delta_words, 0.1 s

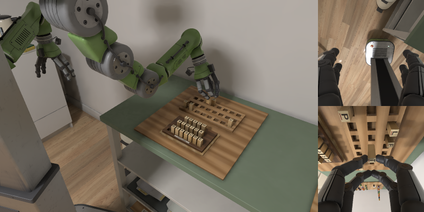R 225 555 850, 38 87 -30, 63 -1 78, 12, tips 19 -12 146, 18 16 146, -18 6 146, -18 -6 146. L -461 472 903, 0 100 0, 97 0 -24, 126, tips 18 74 147, 18 -74 147, -18 -74 147, -18 74 147. Base. Camera 665, -1 58 81, 100 2 0

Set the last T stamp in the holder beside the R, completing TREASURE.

R left 29 up 10 near 16 tipaway 0 close 12t500506497i500491497m500492497r500507497 L right 0 tipaway 0 B500500500
